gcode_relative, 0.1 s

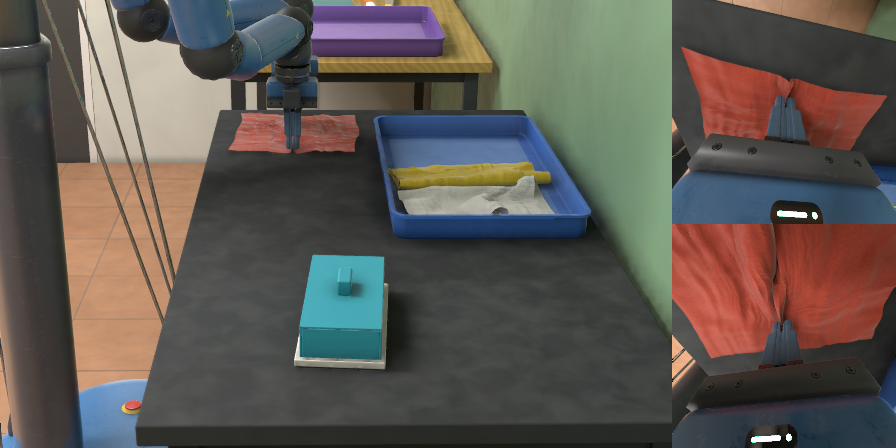R 417 77 15, 0 0 -100, 89 -45 0, 2. L 496 231 15, -1 0 -100, 89 -45 -1, 2. Base. Camera -452 -1767 673, 43 82 -38, 89 -46 1

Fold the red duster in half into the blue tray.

T1 G91 G1 X1.2 Y-0.7 Z15.4 A0.2 B-0.6 C0.2 S0.0
T2 G91 G1 X0.0 Y-0.3 Z15.4 A-0.7 B-0.4 C0.3 S0.0
